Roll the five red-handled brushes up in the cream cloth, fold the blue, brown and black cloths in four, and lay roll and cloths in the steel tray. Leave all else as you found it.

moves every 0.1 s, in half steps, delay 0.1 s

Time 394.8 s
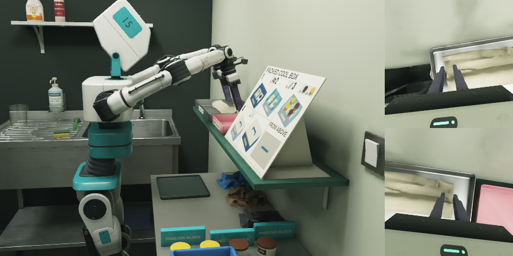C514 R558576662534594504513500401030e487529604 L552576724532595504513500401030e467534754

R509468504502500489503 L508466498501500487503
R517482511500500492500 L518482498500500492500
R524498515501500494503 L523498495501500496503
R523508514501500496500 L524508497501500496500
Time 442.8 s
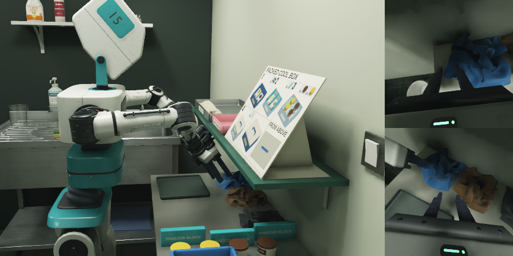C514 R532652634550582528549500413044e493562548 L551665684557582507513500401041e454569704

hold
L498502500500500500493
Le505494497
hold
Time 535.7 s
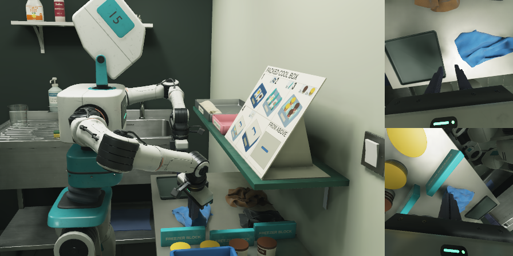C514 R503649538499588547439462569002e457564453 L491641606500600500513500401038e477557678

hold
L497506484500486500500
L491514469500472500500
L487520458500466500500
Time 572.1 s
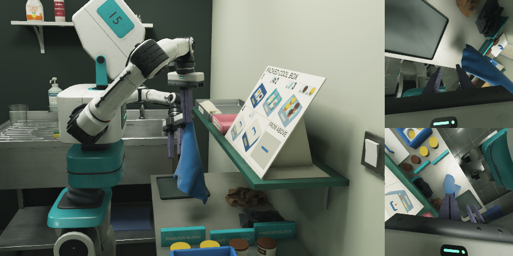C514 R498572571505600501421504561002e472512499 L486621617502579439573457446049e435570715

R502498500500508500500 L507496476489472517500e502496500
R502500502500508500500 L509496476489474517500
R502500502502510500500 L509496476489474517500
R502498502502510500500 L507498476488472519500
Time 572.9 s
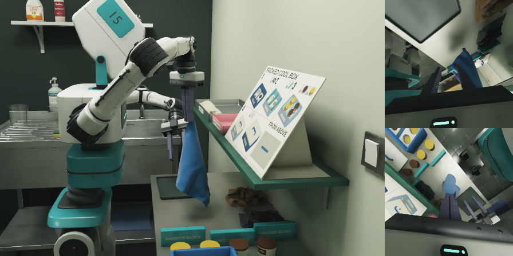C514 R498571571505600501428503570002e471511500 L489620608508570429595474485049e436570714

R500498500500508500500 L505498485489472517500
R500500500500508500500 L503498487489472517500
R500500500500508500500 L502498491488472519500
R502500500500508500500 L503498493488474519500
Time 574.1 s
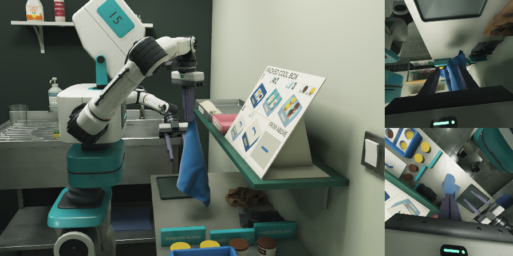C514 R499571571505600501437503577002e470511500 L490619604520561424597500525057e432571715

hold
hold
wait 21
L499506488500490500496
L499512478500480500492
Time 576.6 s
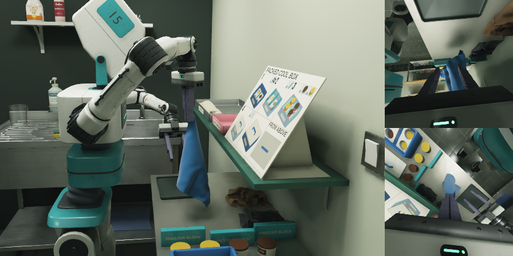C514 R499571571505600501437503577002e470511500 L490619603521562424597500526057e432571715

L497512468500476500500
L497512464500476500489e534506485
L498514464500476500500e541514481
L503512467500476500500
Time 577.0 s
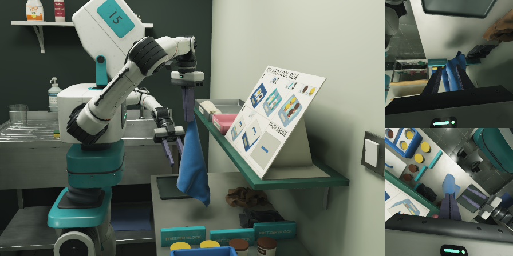C514 R499571571505600501437503577002e470511500 L490622596533562429591500542046e437572714

L506510472500484500500
L509510474
L511512475
L512514477
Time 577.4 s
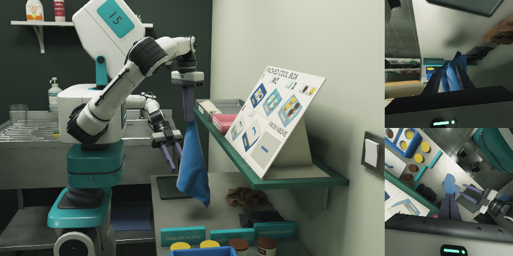C514 R499571571505600501437503577002e470511500 L491625589540562432586500550046e447579708

L512512479
L514512479
L514510481
L511508485
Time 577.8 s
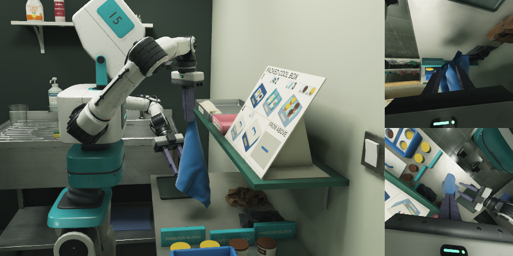C514 R499571571505600501437503577002e470511500 L494628585540562432587500550046e451581705

L508506490
L507504494
hold
hold
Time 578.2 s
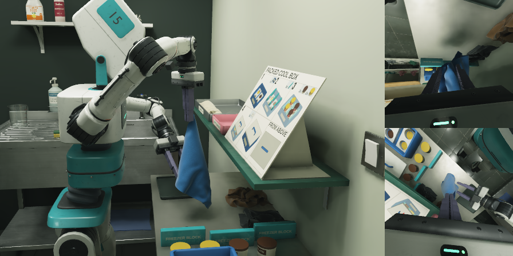C514 R499571571505600501437503577002e470511500 L496629583540562432586500550046e454583702

L500500500500500500460
L500500500500500500460
L500500500500500500460
hold
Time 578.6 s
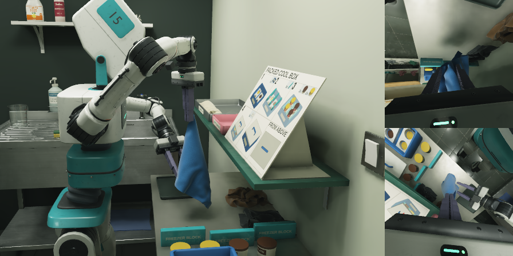C514 R499571571505600501437503577002e470511500 L496629583540562432586500550046e454583702

hold
hold
hold
hold
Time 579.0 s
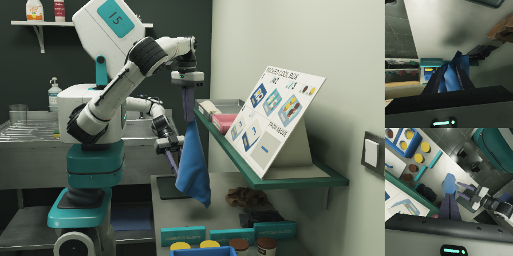C514 R499571571505600501437503577002e470511500 L496629583540562432586500550043e454583702

L500500500500500500468
hold
hold
hold
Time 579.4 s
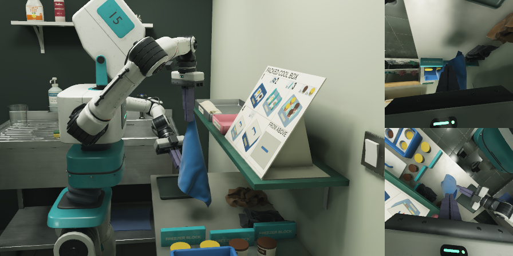C514 R499571571505600501437503577002e470511500 L496629583540562432586500550003e454583702

hold
hold
hold
hold
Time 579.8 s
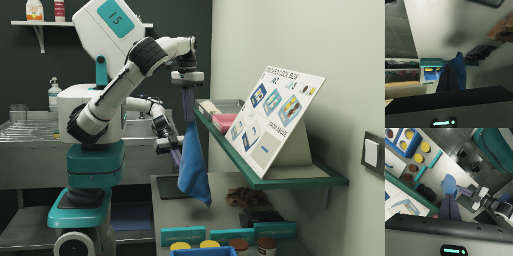C514 R499571571505600501437503577002e470511500 L496629583540562432586500550003e454583702

hold
hold
hold
hold
hold
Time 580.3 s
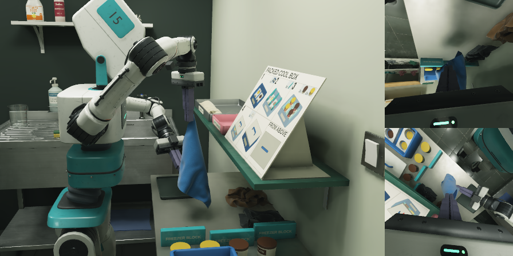C514 R499571571505600501437503577002e470511500 L496629583540562432586500550003e454583702

hold
hold
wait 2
R502502489502490500500 L500492508509504504500
R504508479502478500500 L500484518518510508500e518444500
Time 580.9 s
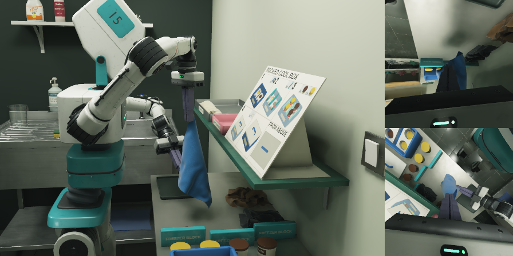C514 R499571571505600501437503577002e470511500 L496629583540562432586500550003e454583702

R504512469504474501500 L499480525520512510500e518430496
R505514464504474501500 L500476529520512510500
R507514464504474499500 L500472531520512510500
R507516464502474500500 L500470529522514510500
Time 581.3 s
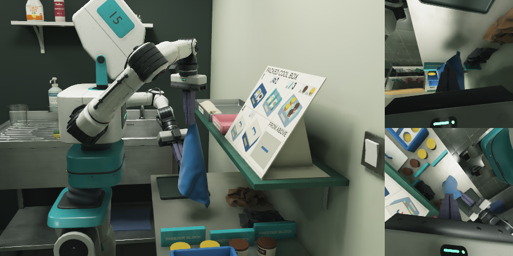C514 R500573565505600504424501565002e471515492 L496624588530573439590499543003e457570702

R506516462502472500500e494522460 L499470523522514510500
R506518462502472500500e492522461 L499470516520512510500
R505520464504474499500 L500468510520512508500
R505522466504476499500 L502466508520512506500
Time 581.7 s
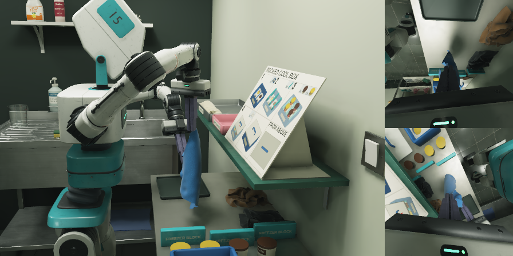C514 R501577557504600507412500548002e470520483 L496618593519584449594500534003e460561700

R507526464504476499500 L505462505519510504500
R506528462504476499500 L505460505521510504500
R504528462504474499500 L503460505521512504500
R505528464504474499500 L503460505520512506500
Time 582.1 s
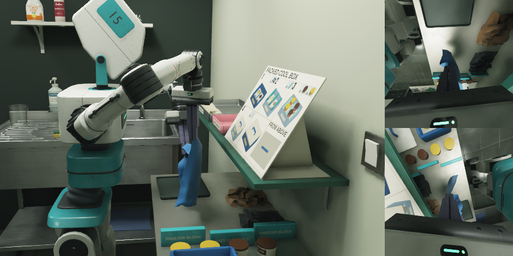C514 R503582549503599512405500531002e469528474 L496610595512591461597499526003e466553693

R506526468504476499500 L503464504520510506500
R504524473504476499500 L502468502519510504500
R502518479504476499500 L502478502519512504500
R501510487504476499500 L502486502519510504500
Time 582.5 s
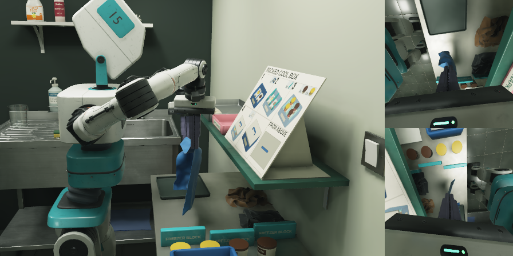C514 R504588542501599515401500512002e466535467 L497602596505596474598500518003e470545684

R501504496 L500494502513506501500
R500502500500496500500
hold
hold
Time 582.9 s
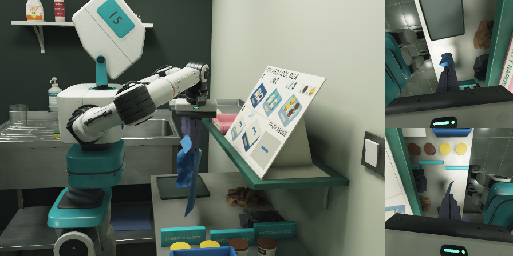C514 R504590540500599517400500501002e466538466 L497600596502599483599500513003e473542678

hold
hold
hold
hold
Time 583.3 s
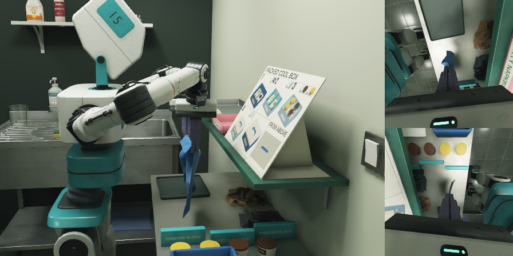C514 R504590541500599517400500501002e466537466 L497600596502599483599500513003e473542679

hold
hold
hold
hold
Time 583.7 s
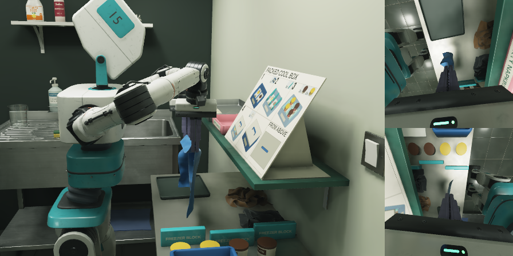C514 R504590541500599517400500501002e466537466 L497600596502598483599500513003e473542679

hold
hold
hold
hold
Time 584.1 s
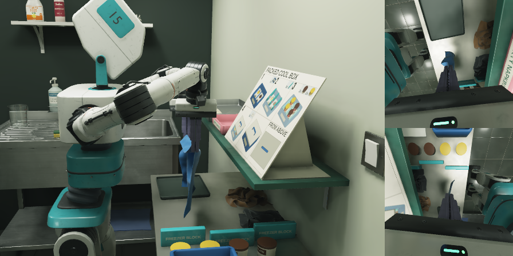C514 R504590541500599517400500501002e466537466 L497600596502598483599500513003e473542679

hold
hold
hold
hold
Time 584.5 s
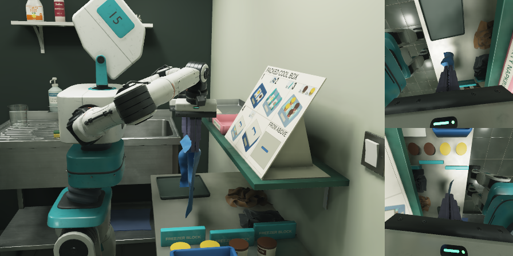C514 R504590541500599517400500501002e466537466 L497600596502598483599500513003e473542679

hold
hold
hold
hold
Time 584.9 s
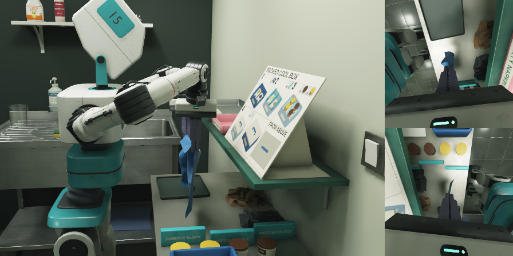C514 R504590541500599517400500501002e466537466 L497600596502598483599500513003e473542679

hold
hold
B496500500
B486500500
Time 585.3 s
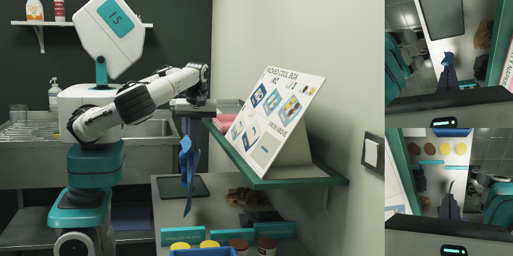C514 R504590541500599517400500501002e466537466 L497600596502598483599500513003e473542679

B474500500
B469500500
B477500500
hold
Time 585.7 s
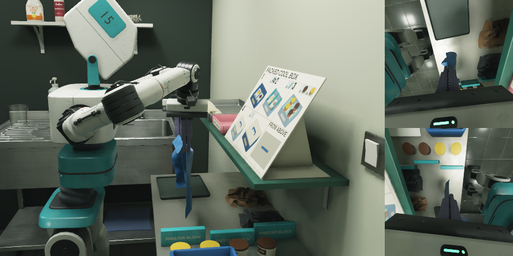C514 R495590540500599517400500501002e457537465 L487600595502598483599500513003e464542678

hold
hold
hold
hold
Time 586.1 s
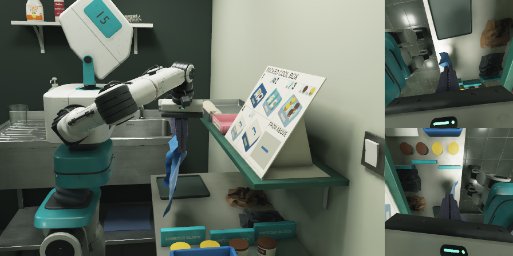C514 R493590540500599517400499501002e455537465 L486600595502598483599500513003e461542678

hold
L502500500
hold
hold
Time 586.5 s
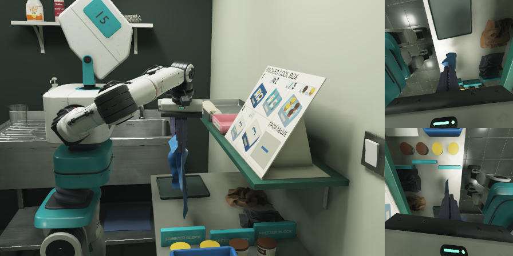C514 R493590540500599517400500501002e455537465 L486600595502598483599500513003e461542678

hold
hold
hold
hold
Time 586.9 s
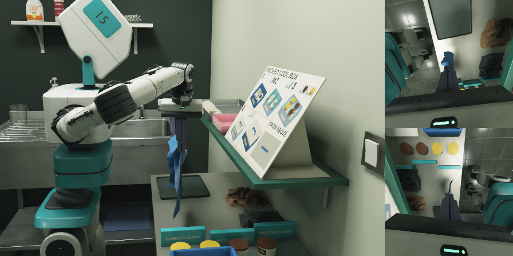C514 R493590540500599517400500501002e455537465 L486600595502598483599500513003e461542678

hold
hold
hold
hold
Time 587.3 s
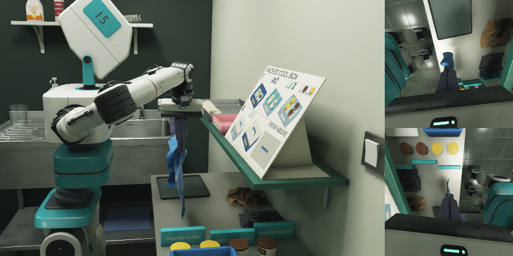C514 R493590540500599517400500501002e455537465 L486600595502598483599500513003e461542678

hold
hold
hold
hold
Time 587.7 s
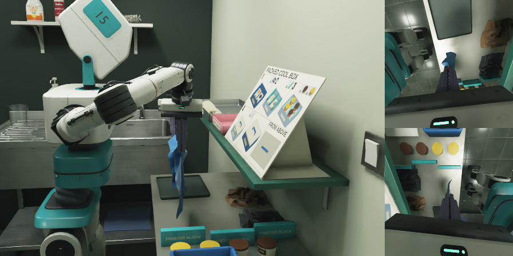C514 R493590540500599517400500501002e455537465 L486600595502598483599500513003e461542678

hold
hold
hold
hold
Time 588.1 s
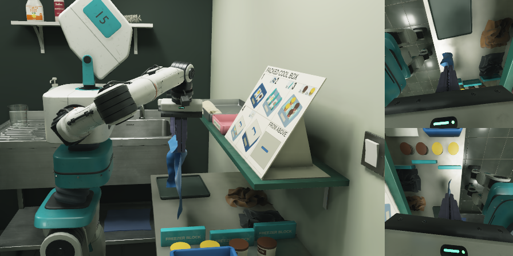C514 R493590540500599517400500501002e455537465 L486600595502598483599500513003e461542678

hold
hold
hold
hold
